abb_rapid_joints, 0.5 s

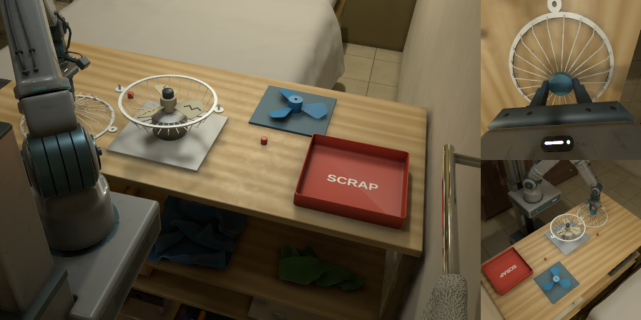R joints -40 37 -9 106 9 37 118, 483 268 56, 1 0 -100, -100 5 -1, 47. Torso joints 500. Base. Camera -529 -448 816, 76 17 -63, 24 -97 4
MoveAbsJ [-39.6,36.6,-9.3,106.2,9.0,37.3,118.0], vmax, fine, tool0;
g_MoveTo 47.0;
Set_torso [499.7];
Set_base [0.0,0.0,0.0];

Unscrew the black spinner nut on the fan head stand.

MoveAbsJ [-39.6,36.9,-9.3,106.2,9.0,37.0,118.0], vmax, fine, tool0;
g_MoveTo 66.0;
